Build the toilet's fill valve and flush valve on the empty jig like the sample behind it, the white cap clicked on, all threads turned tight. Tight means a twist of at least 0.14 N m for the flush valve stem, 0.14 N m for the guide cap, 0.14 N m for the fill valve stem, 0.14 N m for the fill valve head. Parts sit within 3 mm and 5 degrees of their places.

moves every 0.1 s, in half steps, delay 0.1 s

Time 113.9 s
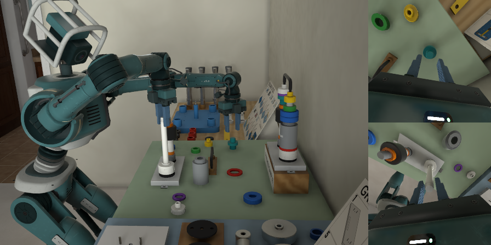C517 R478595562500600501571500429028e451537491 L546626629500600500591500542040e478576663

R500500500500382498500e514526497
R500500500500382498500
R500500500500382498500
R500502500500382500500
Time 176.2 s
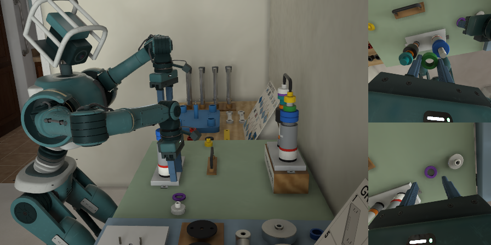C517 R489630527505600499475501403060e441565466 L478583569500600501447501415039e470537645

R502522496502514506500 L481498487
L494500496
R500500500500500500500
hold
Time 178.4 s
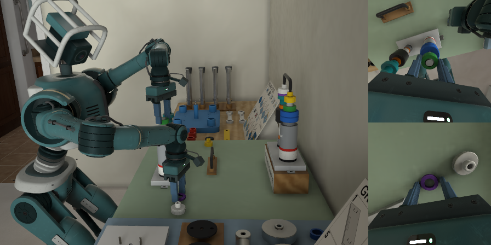C517 R490646526500600500465500406050e445573468 L478594561500600501443501418039e473541637

R500498500500500500497 L500518502
R500500500 L500506500500500500517
R500500500500500500497
hold
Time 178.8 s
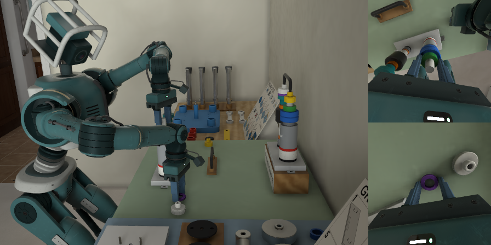C517 R490646526500600500465500406044e445573468 L478599561500600500443500418044e474543637

hold
hold
hold
R500484500 L500482500
R502466504500498500500 L502464502498498500500
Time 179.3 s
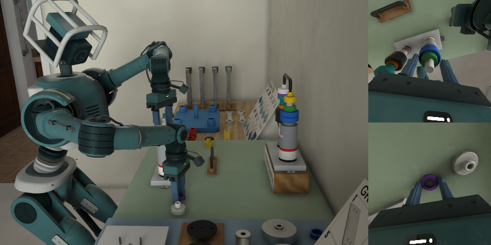C517 R490646526500600500465500406042e445573468 L478599561500600500443500418056e474543637

R510440523500492500500e511468513 L505440510492488501500
R517418541500488500500e524458528 L512428525488474503500
R522402556500486500500e531454538 L530442554484458503500
R521398564500484500497e535454547 L544470584482446503500
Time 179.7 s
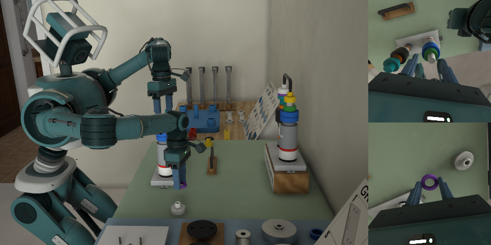C517 R491634531501600500470500405042e447567471 L479587563500600495450496413056e471539642

R519396572500482502509e536454553 L553498602486438501500
R514396577500480500500e534452559 L556514608492434499500
R508400579502480500497e531452563 L556526608496432498500
R500406582502478500500e527454566 L554532608500430498496
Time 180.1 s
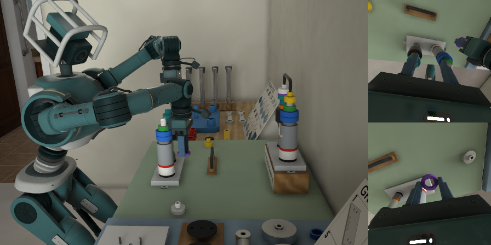C517 R495612545500600500483500401041e454557482 L490585583504599485492486401056e468539664

R489412589500476500500 L554538608504426500500
R477420593500474500496 L552544606506424502500
R461430597500474500509 L550554604508422505500e481512543
R449444596500478500500 L549562598508422507500
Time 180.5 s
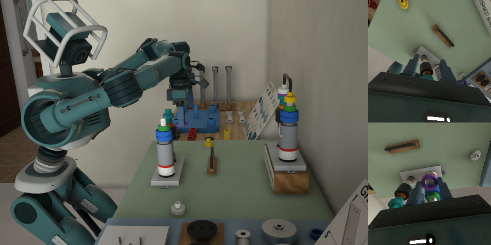C517 R493595561500600500498500400039e459547497 L500592604510599489538486409052e462543680

R439458594502482500497 L545572590505426508500
R433472585502486500509 L544584584503430510500
R447484564500490500500 L540590575501438510500
R465492539500494500500 L537594567501444508500
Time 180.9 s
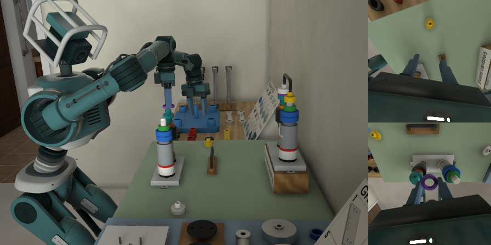C517 R480584583500600500515500401039e461540511 L512608626507600499585494448052e461549686

R485498519 L534596559500452506500
R496500506 L528592548498458506500
L521572536498470504500e508526501
L512546521500482502500
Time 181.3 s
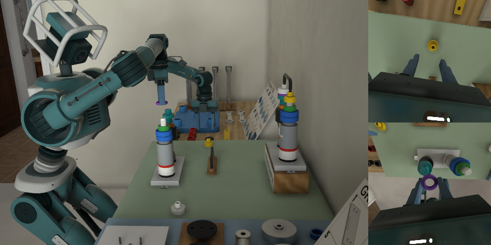C517 R475583589500600500517500401039e461539516 L518626638502600500598499479052e463558688

L505518508
L502506502
hold
hold
